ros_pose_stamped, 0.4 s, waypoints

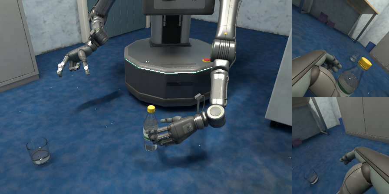R 286 -530 253, 77 -3 -63, -7 -100 -4, 114, tips 18 -13 147, 28 124 148, 8 125 149, -12 48 79, -25 46 71. L 578 -144 128, -58 -70 -42, -77 63 0, 84, tips 18 -4 148, 25 -109 150, 5 -105 149, -15 -106 145, -33 -99 130. Camera 1418 -242 772, -86 5 -51, 6 100 0
right_pose: {position: {x: 0.2861, y: -0.5302, z: 0.2528}, orientation: {x: -0.903, y: 0.039, z: -0.428, w: 0.002}}
right_gripper: {position: 0.1142}
right_thumb: {thumb_x: 0.0179, thumb_y: -0.0129, thumb_z: 0.1469}
right_index: {index_x: 0.0281, index_y: 0.1240, index_z: 0.1485}
right_middle: {middle_x: 0.0076, middle_y: 0.1246, middle_z: 0.1491}
right_ring: {ring_x: -0.0120, ring_y: 0.0476, ring_z: 0.0786}
right_little: {little_x: -0.0253, little_y: 0.0463, little_z: 0.0714}
left_pose: {position: {x: 0.5781, y: -0.1444, z: 0.1275}, orientation: {x: 0.362, y: -0.761, z: 0.229, w: 0.488}}
left_gripper: {position: 0.0844}
left_thumb: {thumb_x: 0.0181, thumb_y: -0.0045, thumb_z: 0.1482}
left_index: {index_x: 0.0249, index_y: -0.1085, index_z: 0.1497}
left_middle: {middle_x: 0.0049, middle_y: -0.1049, middle_z: 0.1491}
left_ring: {ring_x: -0.0147, ring_y: -0.1060, ring_z: 0.1446}
left_little: {little_x: -0.0327, little_y: -0.0987, little_z: 0.1298}

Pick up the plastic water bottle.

right_pose: {position: {x: 0.2861, y: -0.5300, z: 0.2531}, orientation: {x: -0.903, y: 0.039, z: -0.429, w: 0.002}}
right_thumb: {thumb_x: 0.0177, thumb_y: -0.0126, thumb_z: 0.1470}
right_index: {index_x: 0.0277, index_y: 0.1240, index_z: 0.1484}
right_middle: {middle_x: 0.0067, middle_y: 0.1246, middle_z: 0.1491}
right_ring: {ring_x: -0.0121, ring_y: 0.0477, ring_z: 0.0787}
right_little: {little_x: -0.0254, little_y: 0.0460, little_z: 0.0720}
left_pose: {position: {x: 0.5650, y: -0.1595, z: 0.1168}, orientation: {x: 0.366, y: -0.761, z: 0.229, w: 0.485}}
left_gripper: {position: 0.0726}
left_thumb: {thumb_x: 0.0181, thumb_y: -0.0109, thumb_z: 0.1482}
left_index: {index_x: 0.0248, index_y: -0.1042, index_z: 0.1497}
left_middle: {middle_x: 0.0049, middle_y: -0.0967, middle_z: 0.1491}
left_ring: {ring_x: -0.0147, ring_y: -0.0978, ring_z: 0.1446}
left_little: {little_x: -0.0327, little_y: -0.0902, little_z: 0.1299}
